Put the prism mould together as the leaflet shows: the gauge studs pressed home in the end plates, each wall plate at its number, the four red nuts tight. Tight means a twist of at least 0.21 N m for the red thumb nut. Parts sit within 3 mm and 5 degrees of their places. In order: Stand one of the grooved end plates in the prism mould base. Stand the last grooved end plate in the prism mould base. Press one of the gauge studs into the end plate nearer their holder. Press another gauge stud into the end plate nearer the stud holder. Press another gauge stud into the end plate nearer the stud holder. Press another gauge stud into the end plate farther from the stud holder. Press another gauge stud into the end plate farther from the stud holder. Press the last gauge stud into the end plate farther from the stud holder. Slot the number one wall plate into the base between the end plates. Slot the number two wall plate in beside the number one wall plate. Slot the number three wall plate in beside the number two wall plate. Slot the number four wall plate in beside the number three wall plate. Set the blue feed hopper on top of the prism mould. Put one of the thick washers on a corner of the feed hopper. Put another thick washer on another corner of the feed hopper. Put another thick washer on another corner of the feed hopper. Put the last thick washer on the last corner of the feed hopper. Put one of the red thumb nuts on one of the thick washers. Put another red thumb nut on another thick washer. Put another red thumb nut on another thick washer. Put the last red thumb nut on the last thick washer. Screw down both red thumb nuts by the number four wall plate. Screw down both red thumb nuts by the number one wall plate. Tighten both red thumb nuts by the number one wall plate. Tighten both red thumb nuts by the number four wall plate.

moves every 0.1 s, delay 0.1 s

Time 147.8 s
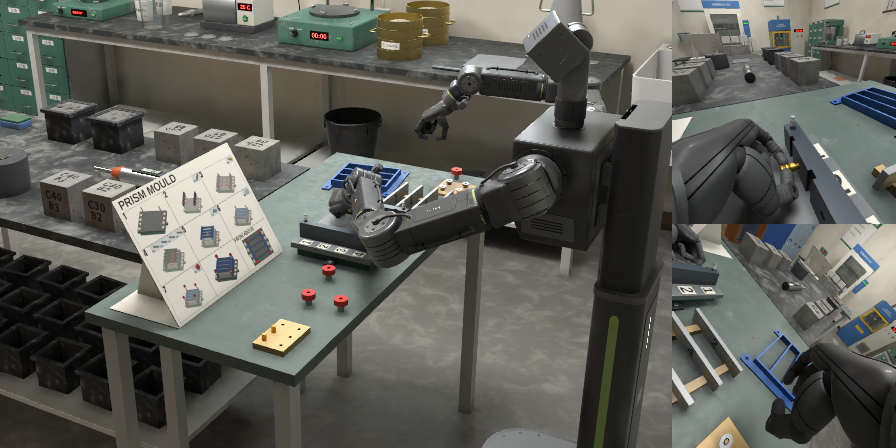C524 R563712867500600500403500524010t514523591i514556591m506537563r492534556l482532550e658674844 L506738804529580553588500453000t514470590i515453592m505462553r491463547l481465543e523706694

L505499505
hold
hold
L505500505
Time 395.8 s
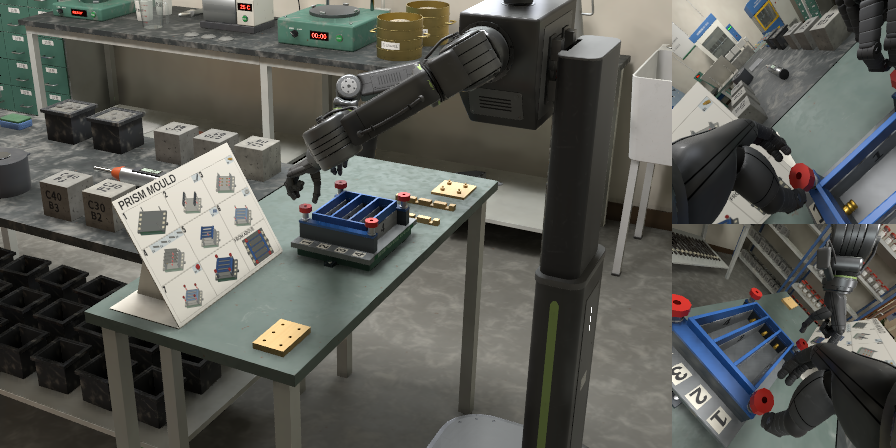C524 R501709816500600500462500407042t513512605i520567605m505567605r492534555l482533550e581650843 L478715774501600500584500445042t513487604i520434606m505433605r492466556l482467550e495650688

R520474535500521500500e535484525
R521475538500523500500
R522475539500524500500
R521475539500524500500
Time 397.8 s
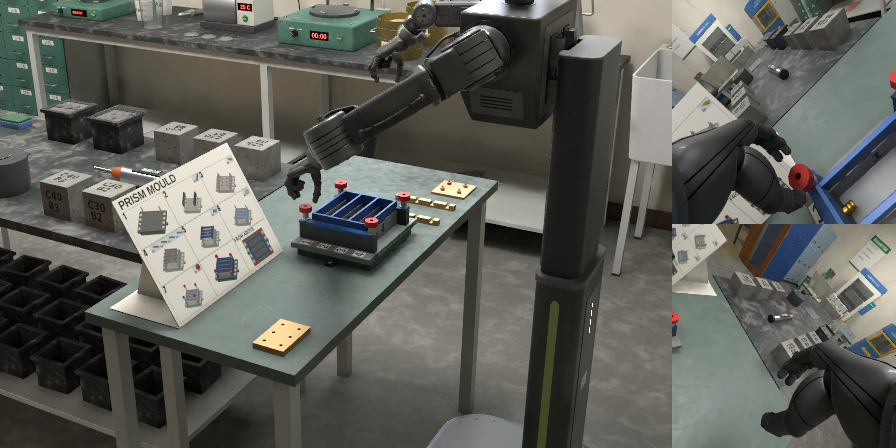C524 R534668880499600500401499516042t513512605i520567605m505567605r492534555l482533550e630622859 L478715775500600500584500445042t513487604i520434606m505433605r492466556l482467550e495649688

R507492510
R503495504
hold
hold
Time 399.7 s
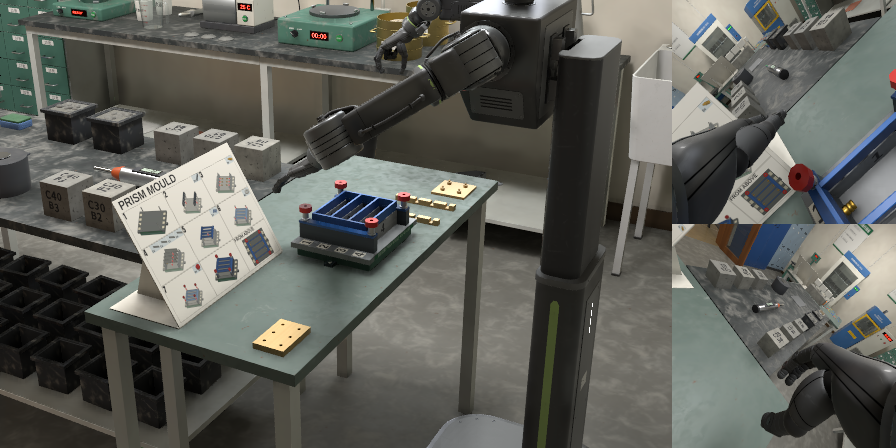C524 R536666884499600500403500524042t513512605i520567605m505567605r492534555l482533550e631621859 L478715775500600500584500445003t545421572i524389591m504420606r488413601l468412583e495649688

Lt485509506r503538452l511546461
Lt492503500i500508504l506516467
Lt498502500m500499494l503500487
Li500502501r500499495l501499496
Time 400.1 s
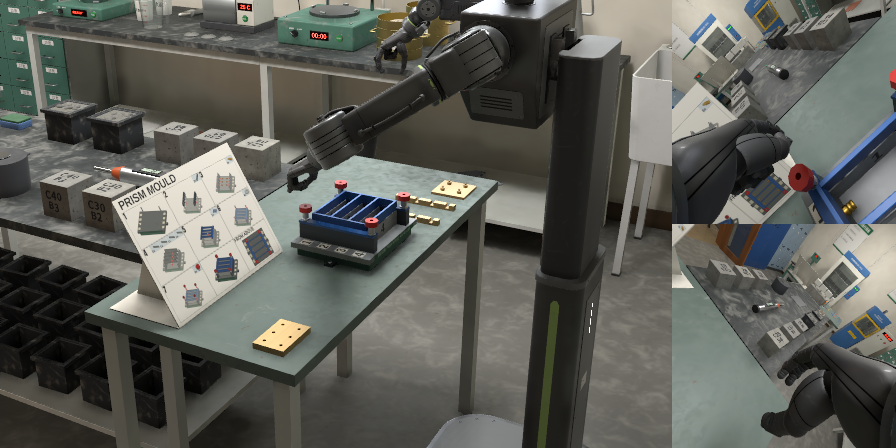C524 R536666884499600500403499524042t513512605i520567605m505567605r492534555l482533550e631621859 L478715775500600500584500445000t528431579i524406601m505467555r492470554l481469549e495649688

L500499497500501500500t500503501l501499497
L500498494500504500500t499502501
L500497489500508500500
L500496483500513501500
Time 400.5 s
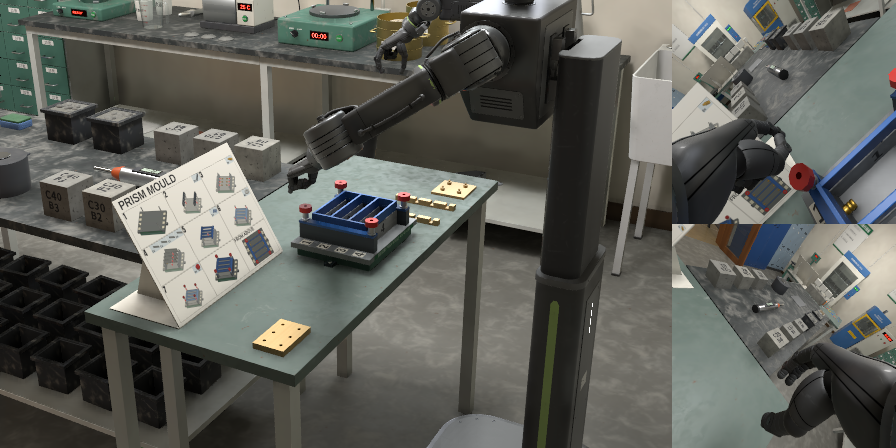C524 R536666884499600500403500524042t513512605i520567605m505567605r492534555l482533550e631621859 L478715774500600500583500444000t528434579i524408602m505466554r492469550l482468546e495649687

L499496477500518501500
L499497473500521501500
L499499471500522500500
L499502471500523500500
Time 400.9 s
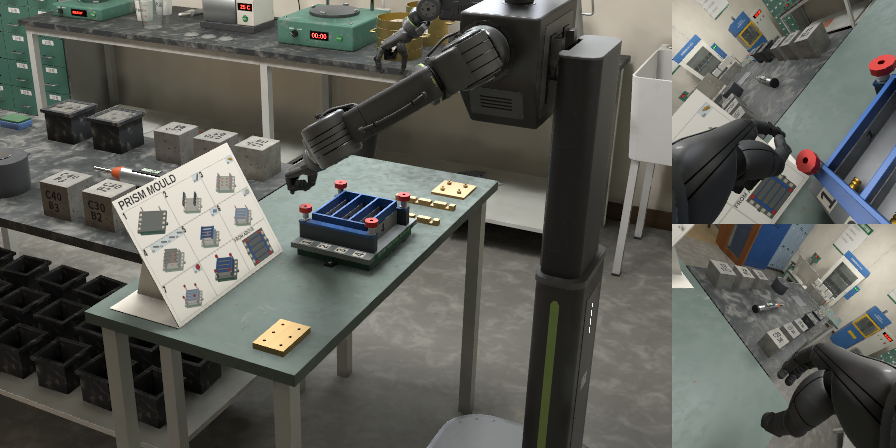C524 R536666884499600500403499524042t513512605i520567605m505567605r492534555l482533550e631621859 L477714767499600499569500428000t527435580i524408602m505466554r492469550l482468546e495644677

L499506473500523500500e498481478
L499509475500522500500
L499510480500519500500
L499509484500514500500
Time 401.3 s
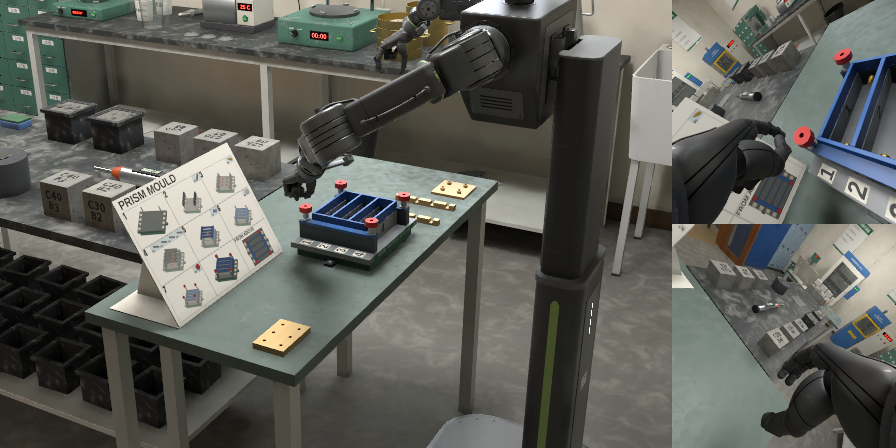C524 R536666884499600500403499524042t513512605i520567605m505567605r492534555l482533550e631621859 L477716758499600499548500412000t527435580i524408602m505466554r492469550l482468546e494639670

L499506490500509500500
L500503494
hold
hold
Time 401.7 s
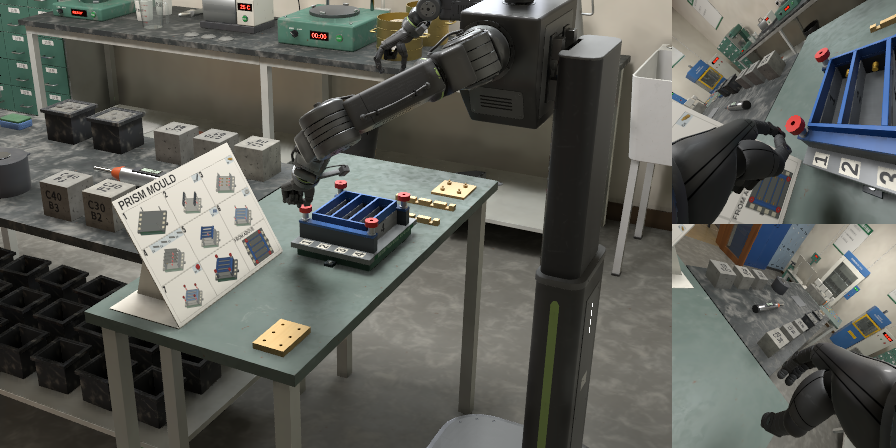C524 R536666884499600500403500524042t513512605i520567605m505567605r492534555l482533550e631621859 L477718755498600500539500408000t527435580i524408602m505466554r492469550l482468546e494637669

hold
L501503499
L501508499
L502511499
L501511501
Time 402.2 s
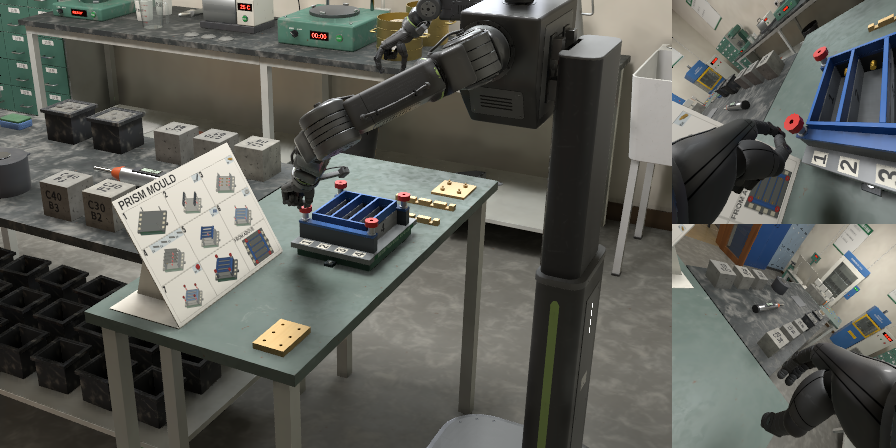C524 R536666884499600500403500524042t513512605i520567605m505567605r492534555l482533550e631621859 L477720755499600499539500408000t527435580i524408602m505466554r492469550l482468546e494638669

L498508506
L496504513
L498501517
L502500517
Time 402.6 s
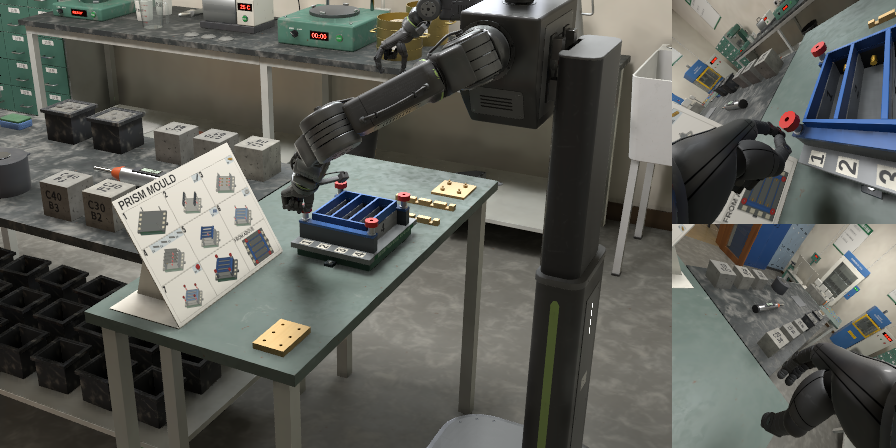C524 R536666884499600500403500524042t513512605i520567605m505567605r492534555l482533550e631621859 L476722758499600499539500408000t527435580i524408602m505466554r492469550l482468546e494640673

L506501515
L509501513
L512501511
L514500508i503498499
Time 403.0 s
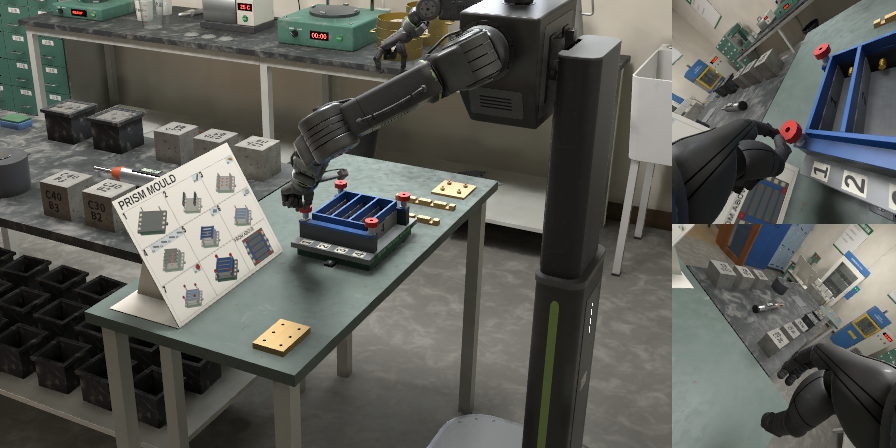C524 R536666884500600500403500524042t513512605i520567605m505567605r492534555l482533550e631621859 L476723763499600500540500408000t527435580i520408602m505466554r492469550l482468546e494642676

L517499505i504500500
L518499500
L517499495i505504501
L513499490i505506502
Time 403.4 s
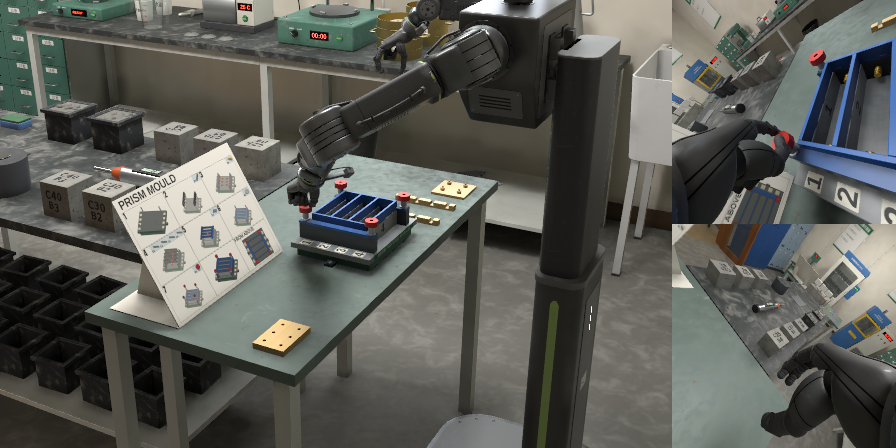C524 R536666885500600500403500524042t513512605i520567605m505567605r492534555l482533550e631621859 L481722765499600499540500408000t527435580i523401599m505466554r492469550l482468546e494644676

L509499487i504505502
L505499485i502505502
L500499485i500506502
L496499486i499507503
